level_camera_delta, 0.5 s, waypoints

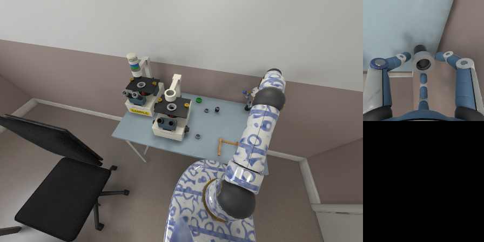R 501 641 596, 8 98 16, 56 -17 81, 59, tips 0 -38 146, 32 18 146, -32 19 146. Base. Camera 717, 0 83 56, 100 0 0

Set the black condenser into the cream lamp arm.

R500502500500500500494t500504500i498499500m502498500 B500500500
